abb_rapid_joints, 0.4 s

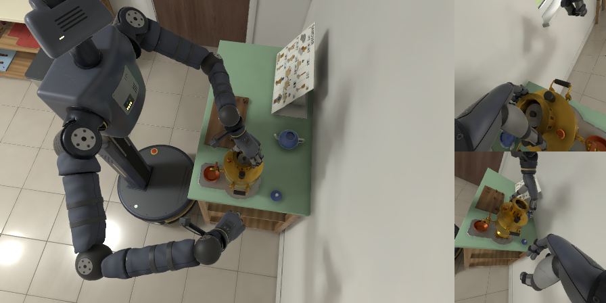R joints 47 64 -41 93 99 -73 -45, 524 -331 343, 0 0 -100, 46 89 0, 34, tips 15 22 125, 23 71 125, 7 71 126, -10 40 66, -21 39 59. L joints 55 13 -64 95 34 -81 40, 539 -52 287, -5 2 -100, -89 46 5, 90, tips 15 10 124, 21 -95 125, 4 -94 125, -13 -92 121, -27 -87 110. Torso joints 825. Base. Camera 542 -484 1313, -7 40 -92, 98 19 1
T_ROB_R: MoveAbsJ [47.2,64.0,-40.7,92.8,98.6,-73.0,-44.9], vmax, fine, tool0;
T_ROB_R: g_MoveTo 33.8;
T_ROB_R: Set_thumb [15.3,22.2,124.7];
T_ROB_R: Set_index [23.4,70.9,125.3];
T_ROB_R: Set_middle [6.5,71.0,125.5];
T_ROB_R: Set_ring [-9.8,40.0,66.1];
T_ROB_R: Set_little [-21.3,38.6,59.4];
T_ROB_L: MoveAbsJ [54.7,12.5,-63.6,95.3,33.8,-81.3,40.3], vmax, fine, tool0;
T_ROB_L: g_MoveTo 90.0;
T_ROB_L: Set_thumb [14.9,10.1,123.7];
T_ROB_L: Set_index [21.2,-95.4,124.8];
T_ROB_L: Set_middle [3.7,-94.5,125.0];
T_ROB_L: Set_ring [-12.5,-91.6,121.3];
T_ROB_L: Set_little [-27.0,-87.3,109.7];
Set_torso [825.5];
Set_base [0.0,0.0,0.0];

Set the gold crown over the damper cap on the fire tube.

T_ROB_R: g_MoveTo 33.4;
T_ROB_R: Set_thumb [15.4,22.2,124.7];
T_ROB_R: Set_index [23.4,71.0,125.2];
T_ROB_R: Set_middle [6.5,71.1,125.5];
T_ROB_R: Set_ring [-9.8,40.0,65.9];
T_ROB_R: Set_little [-20.5,38.7,58.8];
T_ROB_L: MoveAbsJ [54.6,12.6,-63.6,95.3,33.7,-81.2,40.3], vmax, fine, tool0;
T_ROB_L: g_MoveTo 96.0;
T_ROB_L: Set_thumb [15.1,17.9,119.0];
T_ROB_L: Set_index [21.0,-109.4,121.9];
T_ROB_L: Set_middle [3.7,-109.1,123.1];
T_ROB_L: Set_ring [-12.6,-110.2,120.3];
T_ROB_L: Set_little [-28.0,-106.2,100.6];
